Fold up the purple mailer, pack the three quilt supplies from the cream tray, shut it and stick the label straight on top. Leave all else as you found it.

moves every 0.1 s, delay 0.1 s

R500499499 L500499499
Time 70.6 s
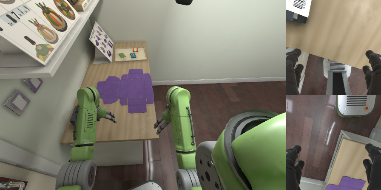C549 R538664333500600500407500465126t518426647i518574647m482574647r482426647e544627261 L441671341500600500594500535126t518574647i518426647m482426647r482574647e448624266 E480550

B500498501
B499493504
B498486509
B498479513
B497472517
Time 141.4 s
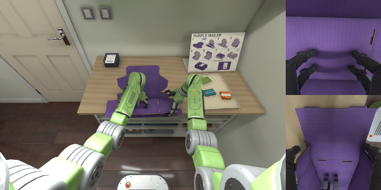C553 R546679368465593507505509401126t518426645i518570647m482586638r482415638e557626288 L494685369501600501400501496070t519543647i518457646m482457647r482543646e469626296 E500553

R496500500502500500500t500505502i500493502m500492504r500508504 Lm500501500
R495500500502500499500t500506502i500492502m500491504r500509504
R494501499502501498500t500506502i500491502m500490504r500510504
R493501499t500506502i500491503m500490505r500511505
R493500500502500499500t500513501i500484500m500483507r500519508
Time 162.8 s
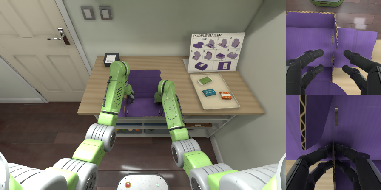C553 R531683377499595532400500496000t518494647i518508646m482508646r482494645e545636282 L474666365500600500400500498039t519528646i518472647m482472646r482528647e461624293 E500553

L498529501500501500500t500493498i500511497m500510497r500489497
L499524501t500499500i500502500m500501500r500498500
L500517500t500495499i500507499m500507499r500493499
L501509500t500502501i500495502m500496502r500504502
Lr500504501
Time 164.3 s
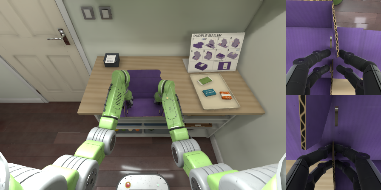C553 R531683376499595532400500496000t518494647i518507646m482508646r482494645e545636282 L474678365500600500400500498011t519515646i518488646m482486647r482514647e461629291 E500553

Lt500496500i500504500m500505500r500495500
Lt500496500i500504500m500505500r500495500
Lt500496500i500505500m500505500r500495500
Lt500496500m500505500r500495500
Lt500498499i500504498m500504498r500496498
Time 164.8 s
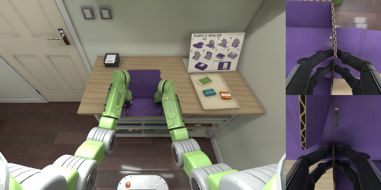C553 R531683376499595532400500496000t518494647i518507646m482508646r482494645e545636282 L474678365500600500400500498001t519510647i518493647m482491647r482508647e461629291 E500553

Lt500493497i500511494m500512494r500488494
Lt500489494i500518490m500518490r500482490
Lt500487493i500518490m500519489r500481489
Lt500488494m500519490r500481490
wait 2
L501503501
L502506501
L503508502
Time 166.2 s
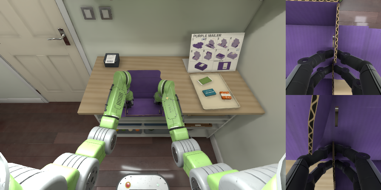C552 R531683377499595533400500496000t518494647i518507646m482508646r482494645e545636282 L475681367500600501400500498000t518509646i518495646m482493645r482506646e461630293 E500553

R499504496 L502513496m500517492r500482491
R499503493 L501511492
L502514492
Rt501508496i500490495m500489495r500508496 L503519492
R500503497t500503499i500496499m500496499r500503499 L502518493
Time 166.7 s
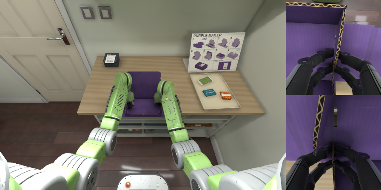C553 R531683374500595532400500498000t518493647i518507647m482508647r482494645e545636280 L477683366500600502400500498000t518509646i518495646m482494645r482507645e462630290 E500553

R501502498t500499500i500501500m500501500r500499500
R502501498t500498500i500501500m500501500r500499500
R502500499t500498500i500502500m500502500r500498500
R503499499t500498500i500502500m500502500r500498500
R503495499t500498500m500501499r500498500
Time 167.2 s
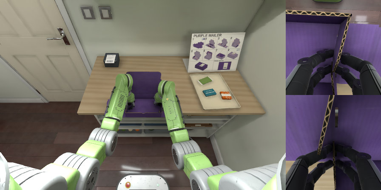C553 R531683374499595531400500498002t518491647i518510647m482511647r482492646e545636279 L477685366500600501400500498000t518509645i518495646m482493645r482507645e462631290 E500553

R502478495498500500500t500492500i500506499m500506499r500492501
R502460491496499500500t500497500i500501499m500501499r500496501
R503459489495496500500t501494500i500506499m500506499r500492501
R504468489496491499500t501491499i500510499m500509499r500489500e502487504 Le500503498
R505482489498482498500t501486500i500514500m500514500r500484500
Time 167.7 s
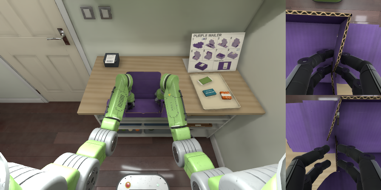C553 R533670370499596527400500496014t518485647i518516647m482516647r482486647e545633281 L477685366500600502400500498000t518509645i518495646m482493645r482507645e462631290 E500553

R505494489500475498500t500483499i500516500m500516500r500482500
R506500489501472498500t500483500i500517500m500517500r500481500
R507500490501472498500t500483500i500518500m500518500r500481500
R507500490501472497500t500488500r500488500
R506500490502472497500
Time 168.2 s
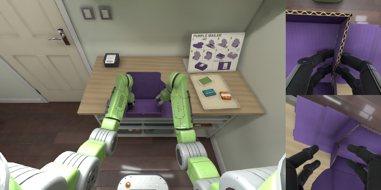C553 R536665365491596525412503453062t518460647i518539647m482539646r482460647e548633277 L477685366500600502400500498000t518509645i518495646m482493645r482507645e462631290 E500553

R506501489502472498500
R506500490501472498500
R507501493502473498500
R507503496503473498500
R508503501504472498500
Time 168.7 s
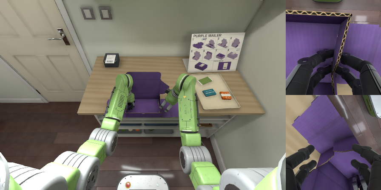C553 R539666359482596521448509415076t518454647i518546647m482546646r482454647e551632274 L477685366500600502400500498000t518509645i518495646m482493645r482507645e462631290 E500553

R508505504504472499500
R508507506505474499500
R507511507504476499500
R503523511501484500500
R497532515499493500500
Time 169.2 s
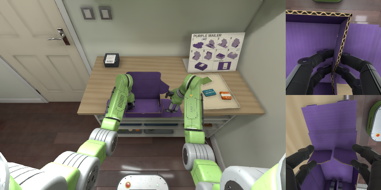C553 R543669362474595518495517402076t518454647i518546647m482546646r482454647e554631277 L477685366500600502400500498000t518509645i518495646m482493645r482507645e462631290 E500553

R482524510r500499500
R467510503499500499500
R464501499499501497500
R467498499499501495500t500497500i500503500m500503500r500497500
R471499499497500496500m500504500 L501512494498500499500
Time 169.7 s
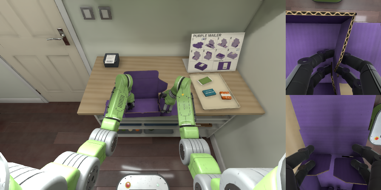C553 R534679366476596514501515401076t518454647i518546647m482546646r482451646e550631281 L476685366500600501400500498000t518509646i518496645m482494645r482508645e461631290 E500553

R479500500496500497500i500503500m500505500r500498500
R484501500495500497500m500505500r500497500 L500512495
R486500500495500497500t500497500i500502500m500506500r500496500
R493500500497500498500t500491500i500507500m500512499r500489499
R499500500497500500500i500508500m500514499r500487499
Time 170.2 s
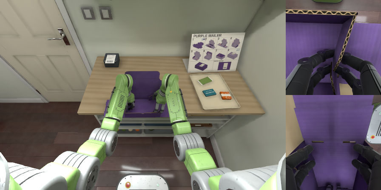C553 R524679365482598507501507400082t518451647i518549647m482549647r482451647e546629286 L477685366500600501400500498000t518509645i518496645m482494645r482507645e462631290 E500553

R502500500497500500500t500493500m500515499r500488499
Rm500515498r500489499
R502500501498500500500m500516497r500489498 L500511495
R502497500499500500500t500507500i500497500m500508498r500496499
R504481498504500500500t500514500i500492500m500498498r500505499
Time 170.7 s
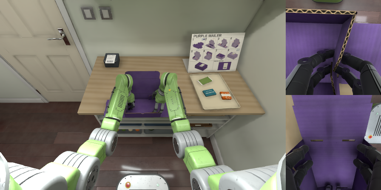C553 R524679366482598504502504400098t519442647i518557647m482552649r482446648e546628288 L477685366500600501400500498000t518509645i518496645m482494645r482507645e462631291 E500553

R507463496509500500500t500513500i500488500m500495498r500508499
R513461491511501498500t500508500i500488500m500492499r500510499
R520469487511501496500t500504500i500488500m500489500r500511500
R530482483511502494500t500503500i500488500m500488500r500512500
R538492480512503491500t500504500i500488500m500488500r500512500 L500511495499500499500
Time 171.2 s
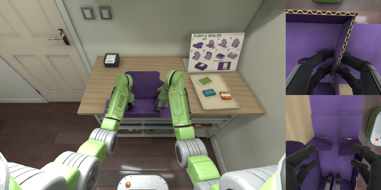C553 R529663362485597520501521402069t518457647i518542647m482544647r482456647e547629278 L477685366500600501400500498000t518509645i518496645m482494645r482507645e462631291 E500553

R542496479512503490500t500506500i500495500m500489500r500510500 L500510494503500500500
R542498479512504489500t500510500i500495500m500495500r500505500 L500510494507500500500
R540505480513504490500t500501500i500498500 L500509493510500500500
R536513481514504491500t500505498i500490498m500492498r500508498 L501509493511500500500
R532524484516504491500t500503500i500498500m500498500r500502500 L501509494511500499500m500518491
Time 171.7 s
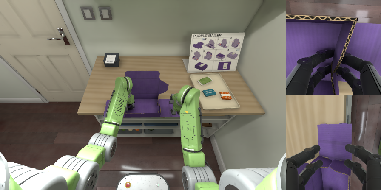C553 R551661352503590543501543410049t518466647i518531647m482532647r482468647e551636255 L477685366500599511400500498000t519509645i518495645m482494646r482508646e461635285 E500553

R527535487518505492500t500504500i500498500m500497500r500503500 L500509494511500499500
R521540490517505494500t500506499i500494499m500493499r500507499 L500510494511500500500
R516541492514504495500t500502500i500502500m500501500r500499500 L500510494511500500500
R509536496510502497500m500503500 L500510495507500500500
R503528499506501498500r500495501
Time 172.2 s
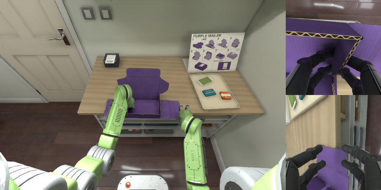C553 R565678347518573566501567425037t518472646i518525646m482524646r482476646e550641230 L477684366500595530400500498000t518508645i518495645m482494646r482508646e459640274 E500553

R500515501 L500511496
R499506500 L500511496501500499500
hold
hold
hold
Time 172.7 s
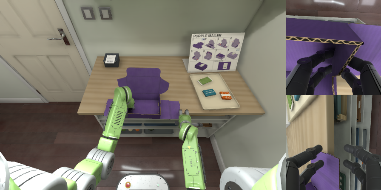C553 R566686347519569569501570429043t518471647i518529646m482529646r482471647e550642226 L477684365500595532400501498000t518508645i518495645m482494646r482508646e459641272 E500553

hold
R497502500500503500500 L500510495506500500500
R495503502500506500500 L500510494510500500500
R496502511 L500510494512500500500
R499497518500502501500 L500510494512500500500
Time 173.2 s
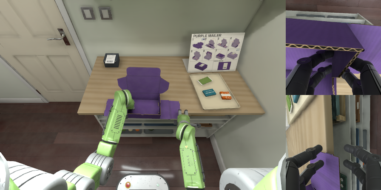C553 R565687348523569568498571429043t518471647i518529646m482529646r482471647e551642227 L477683365500592540400500498000t518508645i518495645m482494646r482508647e459642269 E500553

R502484512502507508500
R503471502505514514500 L499512497503500499500
R501470498506516517500
R499475497505516518500
R497480498505515519500
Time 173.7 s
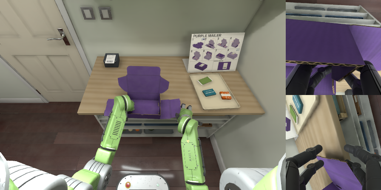C553 R566676351522569569469572438043t518471647i518529646m482530646r482471647e551642231 L477683365500588548400501498000t518508645i518495645m482494646r482508647e457644262 E500553

R496483499505514520500
R494485499504513520500
R492485500504513520500
R488486502504513521500
R485486504503513521500
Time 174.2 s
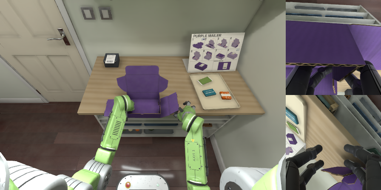C553 R562667350514570570430557457043t518471647i518529646m482530646r482471647e551642232 L477683365500588548400501498000t518508645i518495644m482494646r482508647e457644262 E500553

R482486506502513521500m500498500
R478488508502513521500
R471490508502513520500 L500511496
R464490508501514520500m500499501
R462491508501516519500m500500501
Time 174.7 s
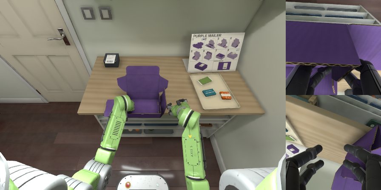C553 R549660353504570571405526480043t518471647i518529646m482528646r482471647e551642236 L477683365500588548400501498000t518508645i518495645m482494646r482508647e457644262 E500553

R463492509501516517500
R468497508500512513500m500501500
R472503506500508509500
R476509505500504506500i500503501m500501499
R481513506500502503500i500504501
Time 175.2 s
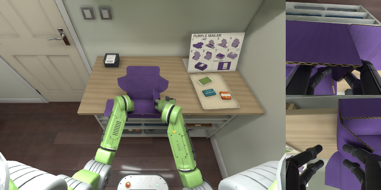C553 R532659357503570571400501502040t518471647i518527646m482529647r482471647e551642244 L477683365500588548400501498000t518508645i518495645m482494646r482508647e457644262 E500553

R489509504i500504501
Ri500506501
R499502500i500507501
Ri500508502
Ri500509502
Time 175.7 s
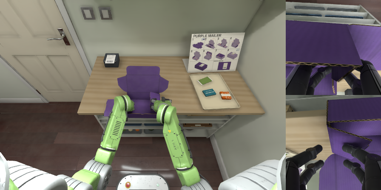C553 R528661359503570571400500504039t518471647i518526646m482529646r482471647e551643246 L477683365500588548400501498000t518508645i518495645m482494646r482508647e457644262 E500553

hold
Ri500509501
Ri500509501
Ri500509501
hold
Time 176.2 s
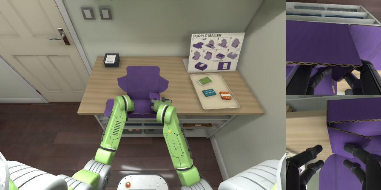C553 R528661359502570571400500504042t518471647i518529646m482529646r482471647e551643246 L477683365500588548400501498000t518508645i518495645m482494646r482508647e457644262 E500553

hold
L500513498491500500500
L500514500481500500500
L499514501477500500500
Ri500505501 L499515502477500499500
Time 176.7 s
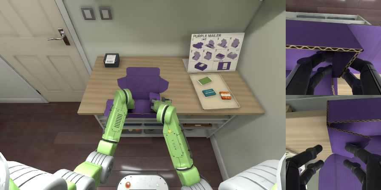C552 R528661359502570571400500504045t518471647i518532647m482529646r482471647e551643246 L477684366500595533400500498000t517509645i518495645m482494646r482507645e459642270 E500553

Ri500504501 L499515502477500499500
Ri500503501 L499515501478500499500
L499513500485500500500
Ri500503501
Ri500502501 L499511497
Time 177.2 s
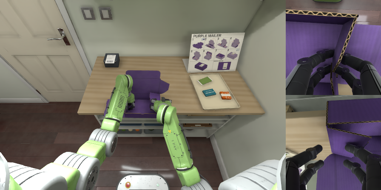C553 R528662358502570571400500504045t518471647i518532647m482529646r482471647e551643246 L477685366500600501400500499000t517509645i518495645m482493646r482506645e462632290 E500553

hold
R499503502499500500500i500501501
R496513506491499500500
R494524510483499500500i500501500
R496524511479500500500i500501500
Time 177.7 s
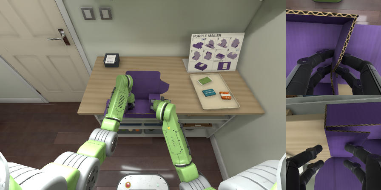C552 R527665360501577564400500503044t518471647i518531647m482529646r482471647e550643249 L477685366500600502400500499000t517509645i518495645m482493646r482507645e462631291 E500553

R498519509478500500500i500499500r500501500
R499516508478500501500t500504499i500492498m500495499r500506499
R500517508479500501500t500509498i500485497m500488498r500512497
R500517508479500500500t500506499i500490498m500492499r500508498
R501517508480500500500t500498501i500502501m500501501r500498501
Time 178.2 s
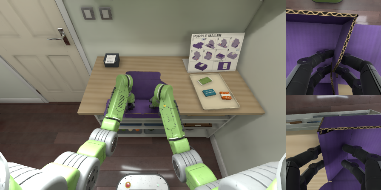C553 R526676363500596529400499503033t518475646i518525646m482522645r482476645e545637271 L477685366500600501400500499000t517509645i518495645m482493646r482507645e462631291 E500553

R501511505487500500500t500499501i500502501m500502501r500499501
R502504502t500513497i500483495m500483495r500518495
R503501500t500511497i500484496m500485496r500515496
R504500500t500507498i500488497m500490497r500511497
R504499500t500504498i500497500m500496499r500509497
